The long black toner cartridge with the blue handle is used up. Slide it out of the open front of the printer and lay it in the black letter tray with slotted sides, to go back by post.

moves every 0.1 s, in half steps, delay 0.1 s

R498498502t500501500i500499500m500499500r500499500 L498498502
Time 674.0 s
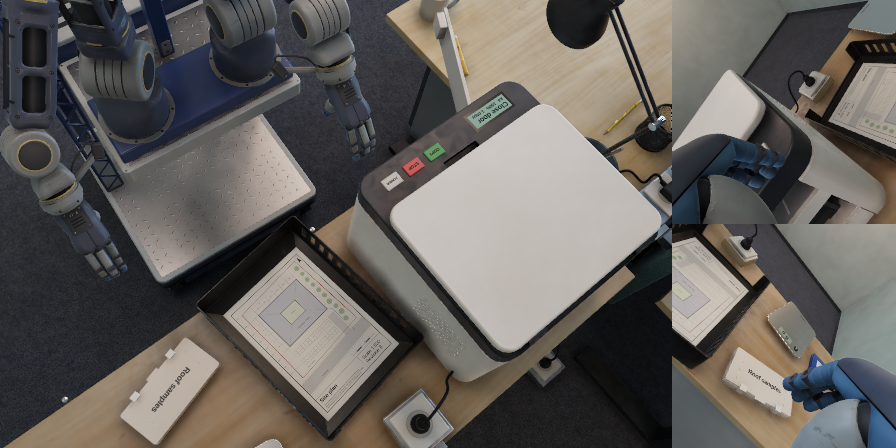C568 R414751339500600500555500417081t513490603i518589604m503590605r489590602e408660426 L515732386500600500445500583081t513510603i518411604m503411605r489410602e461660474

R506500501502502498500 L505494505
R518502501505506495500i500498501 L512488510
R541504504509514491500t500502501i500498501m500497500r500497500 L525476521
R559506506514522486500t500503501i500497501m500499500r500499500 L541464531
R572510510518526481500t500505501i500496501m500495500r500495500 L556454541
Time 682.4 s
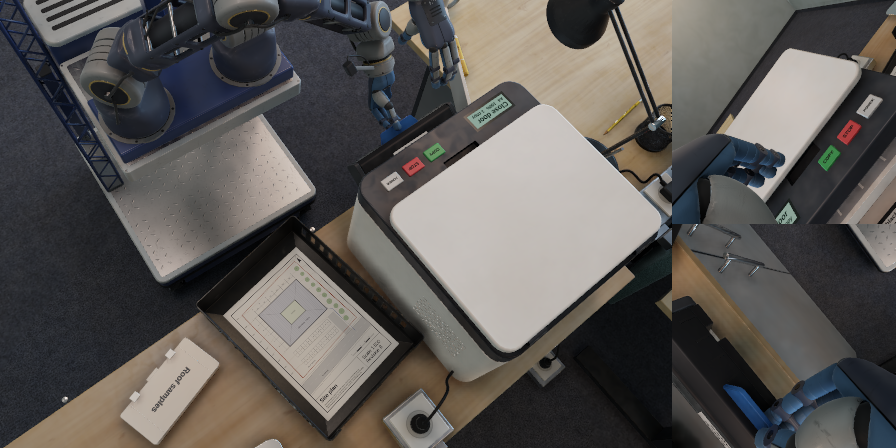C568 R545771415553520417481598511000t513534604i517545605m503545605r490544601e473686423 L546707407500600500445500583081t513510603i518411604m503411605r489410602e466660474

R488490516498500500500
hold
hold
hold
R489496495
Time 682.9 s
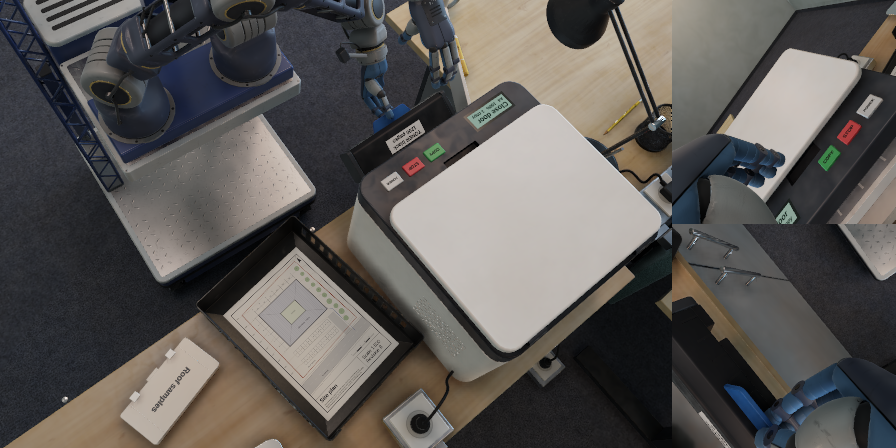C568 R542770419552520417480597510000t513534604i517545605m503545605r490544601e472685425 L546707407500600500445500583081t513510603i518411604m503411605r489410602e466660473

R479494491500500500500
R461492479504498501500
R443490470507496505500t504535477r500500501
R427488456507492507500
R417486445507488507500
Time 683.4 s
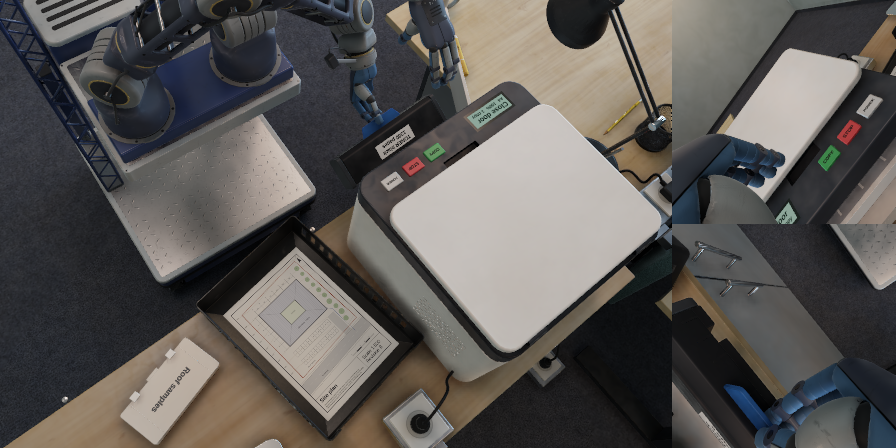C568 R535769415553524419477596513000t513534604i517545605m503545605r490544601e465680422 L546707407500600500445500583081t513510603i518411604m503411605r489410602e466660473

R414486437507486507500r500498500
R416486433507482507500
R419488429505478505500
R423488424503474506500
R428490419503470506500
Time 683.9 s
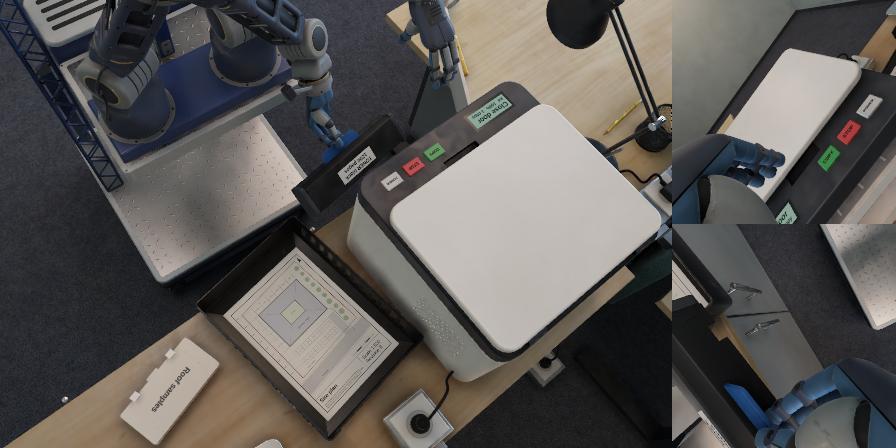C568 R514767399563533430468594516000t513534604i517545605m503545605r490544602e442667418 L546707407500600500445500583081t513510603i518411604m503411605r489410602e466660473

R433490414503468504500
R440492416500466502500r500497499
R448492420498466500500
R466492444498474500500
R483492468500484500500
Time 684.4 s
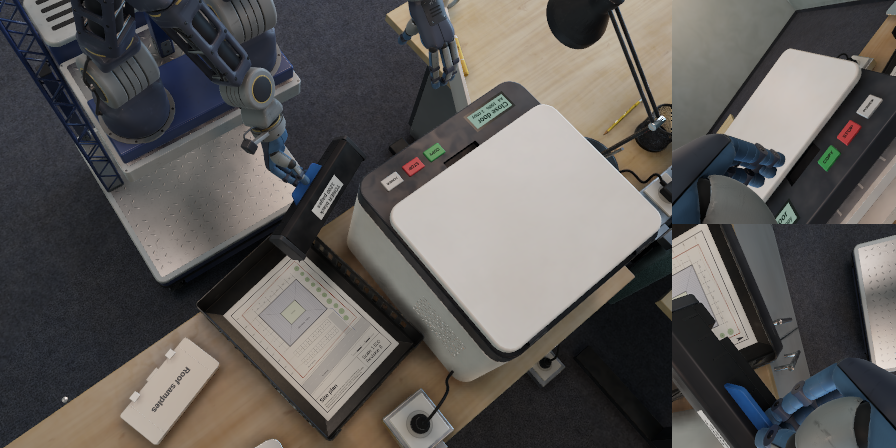C568 R497766377580537452461592507000t513534604i517545605m503545605r489543602e425661419 L546707407500600500445500583081t513510603i518411604m503411605r489410602e466660473

R491494479500490500500
R491496479500490498500e492502485
R491494479500490498500e487502480
R489494479500490498500e482504474
R491492481500490498500e477504469
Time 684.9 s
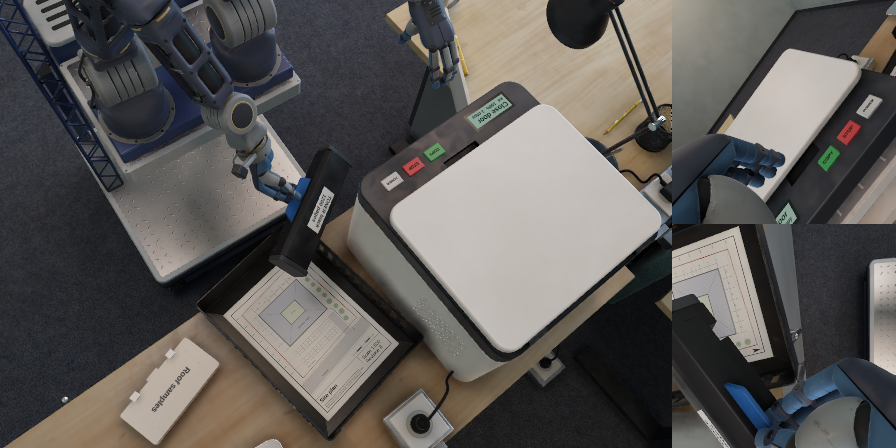C568 R494766370585538462460592502000t513534604i517545605m503545605r489543602e422662415 L546707407500600500445500583081t513510603i518411604m503411605r489410602e466660473

R491494477500488498500e470506456
R490494469500486498500e462512445
R489494467500484498500e451518436
R489494467500482498500e448522433
R491496463497478496500e436534418
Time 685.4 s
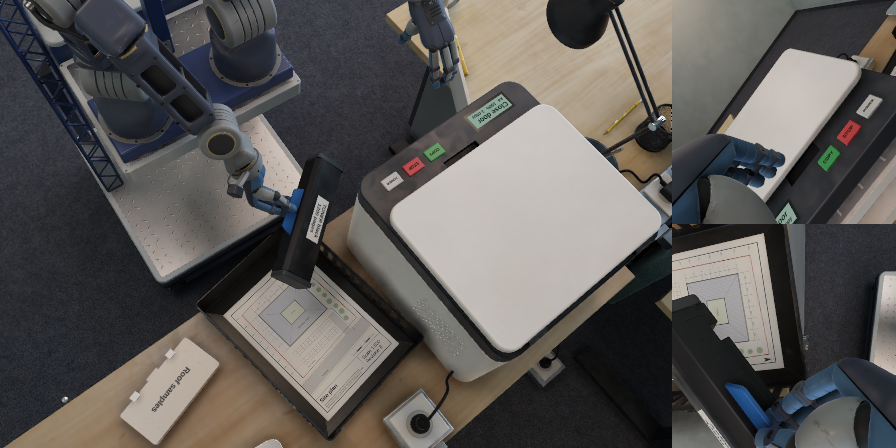C568 R492766363589537473461592498000t513534604i517545605m503544605r489543602e413664402 L546707407500600500445500583081t513510603i518411604m503411605r489410602e466660473

R491498451499470496500e409562386
R493496438499464496500e388596364
R497496434499462494500
R503498437499462494500t503535477i499477487m502487493
R507500438499462494500
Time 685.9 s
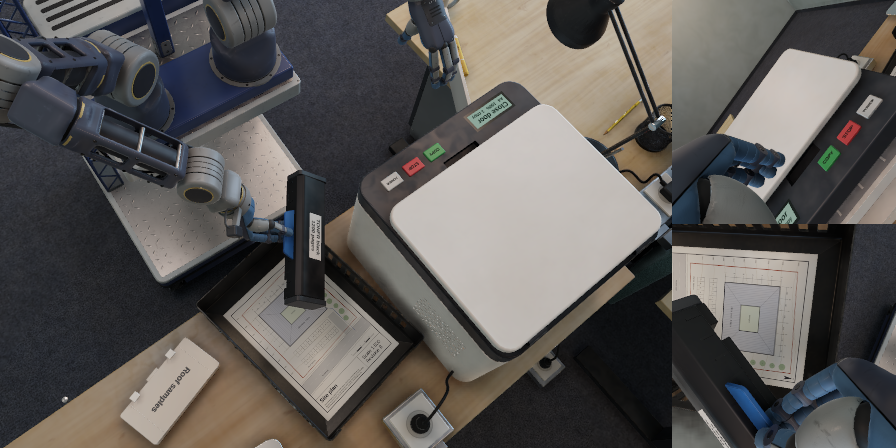C568 R491766350593536498464593488000t513534604i517545605m503544605r489543602e389683372 L546707407500600500445500583081t513510603i518411604m503411605r489410602e466660474

R512502442501462494500
R518502445501462494500
R525502446501462494500e514610439
R529504449501462494500e531600447
R531504451501464494500
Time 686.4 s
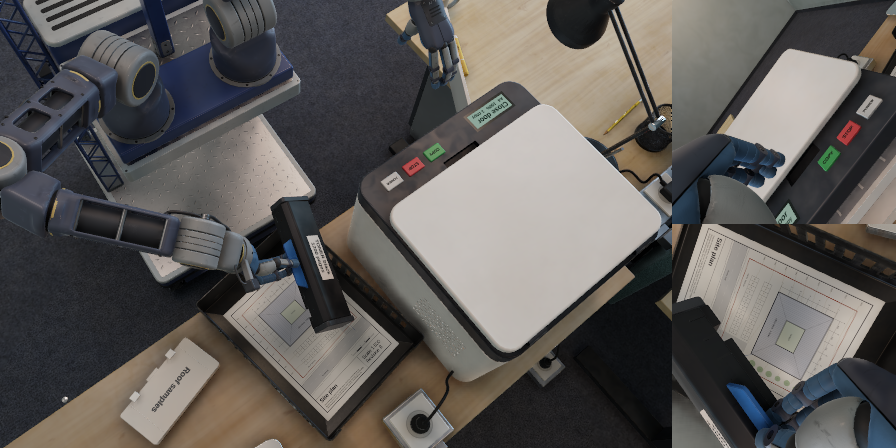C568 R495767335590532531474594478000t513534604i517545605m501544605r489542601e381715351 L546707407500600500445500583081t513510603i518411604m503411605r489410602e466660474

R538502454503464493500t502535477m504487492
R539504458503466495500
R537504464503470495500
R531502473501476496500
R522500485501486496500
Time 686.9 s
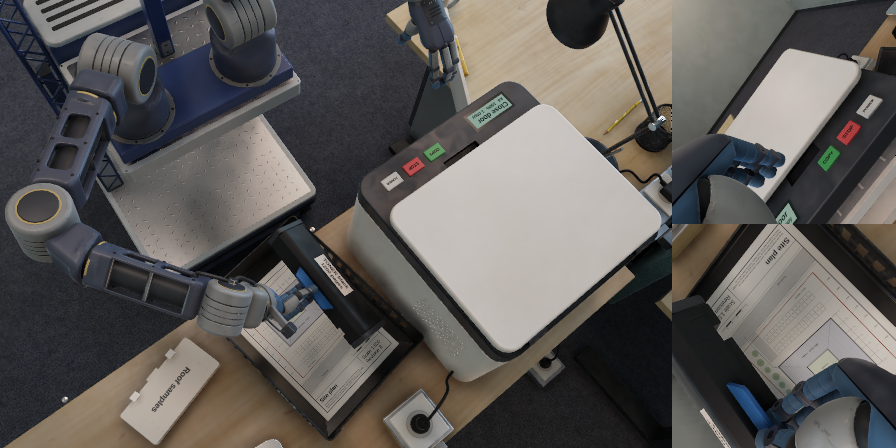C568 R504769324576528558485595474000t513534604i517545605m501544605r489542601e398733342 L546707407500600500445500583081t513510603i518411604m503411605r489410602e466660474

R511498492500492498500
R504496497
R500496500502500500500
hold
hold
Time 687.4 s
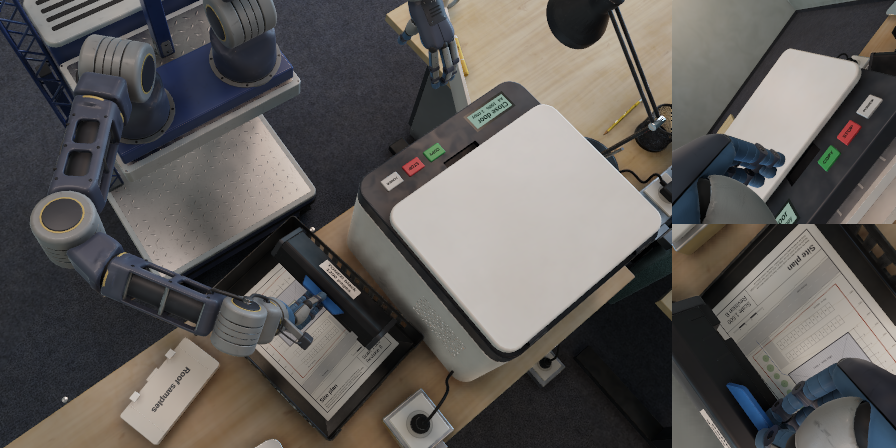C568 R507770321572527564488595473000t513534604i517545605m501544605r489542601e404735341 L546707407500600500445500583081t513510603i518411604m503411605r489410602e466660474

R498506502502500498500
R500522500499498496500
R500548500497496494500
R500566500497494494500
R498576500499496494500
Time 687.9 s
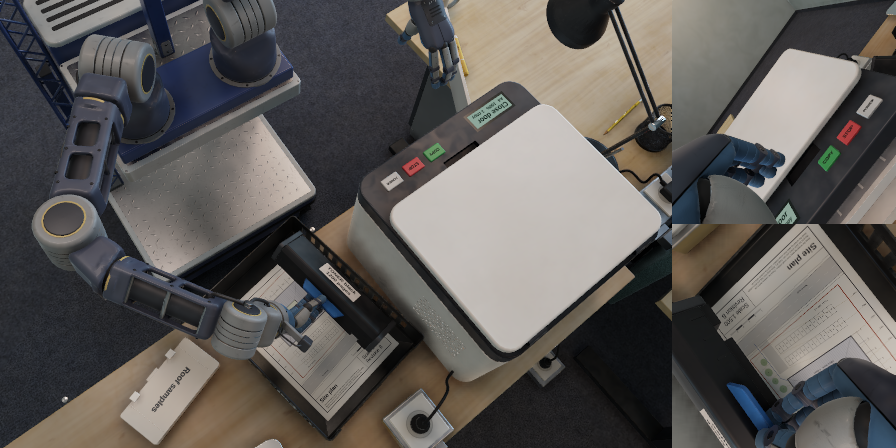C568 R507775321571526565490595472000t513534604i517545605m501544605r489542601e404739340 L546707407500600500445500583081t513510603i518411604m503411605r489410602e466660474

R498574500
R496558499501502504500
R493542497500502512500
R493528493498504516500
R491524491499504520500
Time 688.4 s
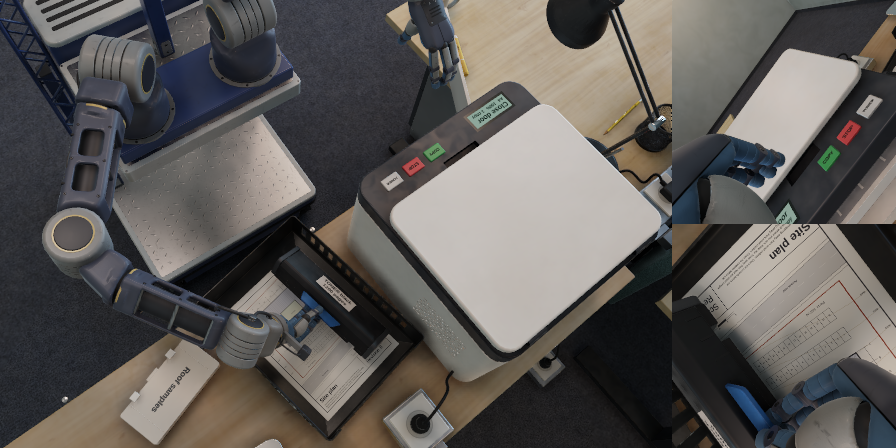C568 R506793320570529566489595471000t512534604i517545605m501544605r489543602e404748340 L546707407500600500445500583081t513510603i518411604m503411605r489410602e466660474

R489522491499504522500
R489522493499506520500
R491516495498504516500t502534478i499476486m503486492r501495498
R495512497498502512500t501526486i499481491m503487494r501495498
R498506498t500509497i500493498m501495498r501497499
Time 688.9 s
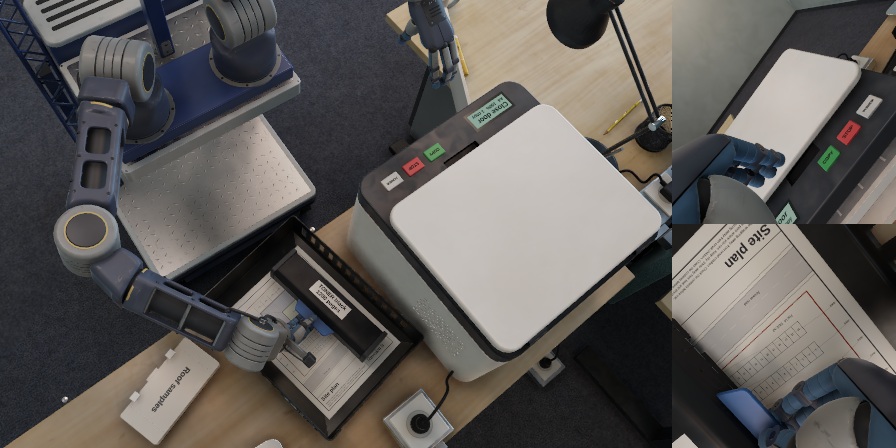C568 R504800318567541562471591470000t511535603i517545605m502545606r488546603e409745340 L546707407500600500445500583081t513510603i518411604m503411605r489410602e466660474

R498502500499500504500t500498500i500500499m498500499r500500499
Rt500497500i500503499m497502499r500502499
Rt500496500i500505500m499505499r500505500
Rt501494500i500507500m500508499r500508500
Rt502494500i500505500m501506499r501505499
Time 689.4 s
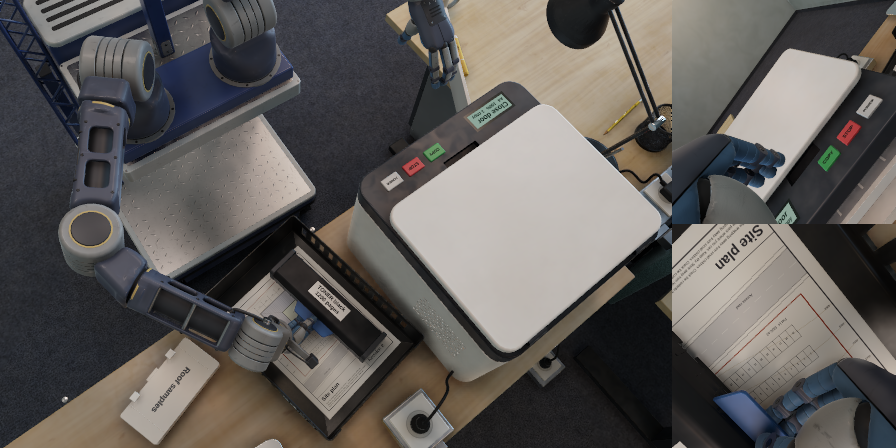C568 R503801317565544562468590470005t511531604i518548605m501548606r488549603e411744340 L546707407500600500445500583081t513510603i518411604m503411605r489410602e466660474

Rt502494501i500502500m502503500r501502499
Rt501498501r501499499
Rm501500501
Rt500502500m501500500
Rt500501500
hold
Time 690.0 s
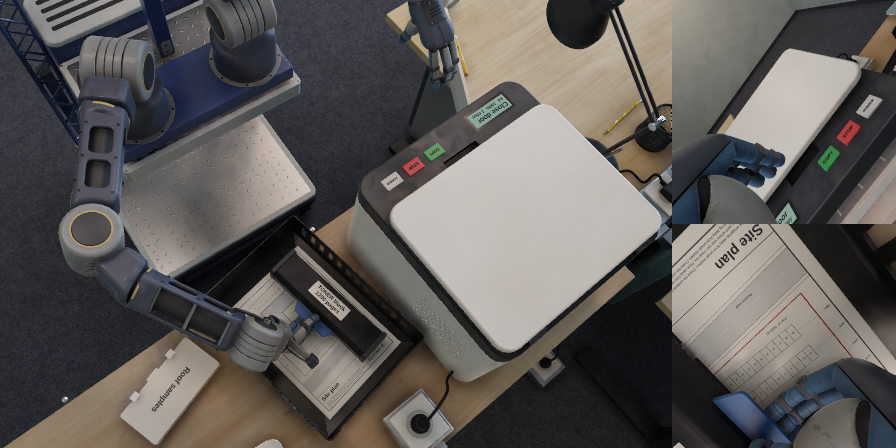C568 R503801317565544562468590470014t513526605i518552605m504552605r490553602e411744340 L546707407500600500445500583081t513510603i518411604m503411605r489410602e466660474

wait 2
R493496497
R487496492
R482494486
R482488484
R486468486
